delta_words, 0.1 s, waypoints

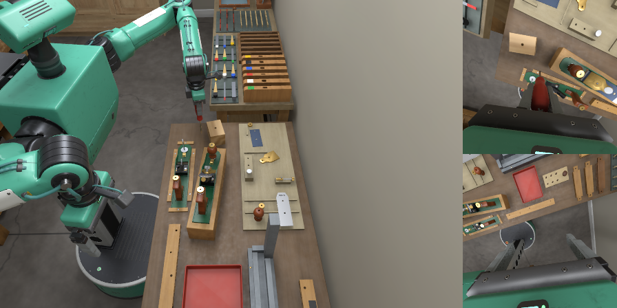R -274 593 316, 0 100 0, -12 0 -99, 110. L -141 841 971, -1 100 1, 22 1 -98, 27. Base. Camera 1116, -1 76 65, 100 1 0

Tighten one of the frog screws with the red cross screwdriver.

R right 0 tipaway 0 L left 38 down 11 near 69 ccw 20 close 27 B500500500
